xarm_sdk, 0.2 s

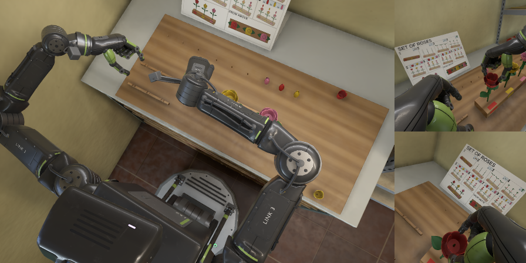R 479 142 216, -5 20 -98, 97 26 0, 24, tips 14 19 125, 15 72 125, 6 43 69, -10 41 61, -21 40 55. L 418 316 268, -11 -52 -85, -95 30 -7, 31, tips 15 -15 125, 15 -79 126, 6 -44 74, -10 -40 66, -22 -39 59. Base. Camera 231 -142 1017, 12 22 -97, 49 -86 -14
right.set_servo_cartesian([478.6, 142.0, 215.6, 179.8, -12.1, 105.0])
right.set_gripper_position(212)
right.move_thumb(13.9, 19.0, 124.6)
right.move_index(14.6, 72.5, 125.1)
right.move_middle(6.4, 43.4, 69.4)
right.move_ring(-10.3, 41.2, 61.4)
right.move_little(-21.3, 40.0, 55.5)
left.set_servo_cartesian([418.1, 315.7, 268.5, -175.6, -31.9, -109.8])
left.set_gripper_position(275)
left.move_thumb(14.7, -15.1, 124.7)
left.move_index(14.8, -78.5, 125.7)
left.move_middle(6.4, -43.7, 74.3)
left.move_ring(-9.8, -39.8, 65.8)
left.move_little(-21.7, -39.4, 59.2)
base.move(0.0, 0.0, 0.0)

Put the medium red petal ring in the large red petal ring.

right.set_servo_cartesian([479.8, 141.7, 211.0, 179.8, -12.1, 105.0])
right.set_gripper_position(78)
right.move_thumb(14.4, 21.0, 124.6)
right.move_index(15.1, 70.5, 125.1)
right.move_middle(6.3, 43.4, 69.3)
right.move_ring(-9.6, 40.6, 62.2)
right.move_little(-20.8, 40.0, 55.4)
left.move_thumb(14.7, -15.2, 124.7)
left.move_index(14.8, -78.6, 125.7)
left.move_middle(6.5, -43.7, 74.4)
left.move_ring(-9.8, -39.7, 65.8)
left.move_little(-21.6, -39.4, 59.2)
base.move(-0.1, 0.2, 0.0)
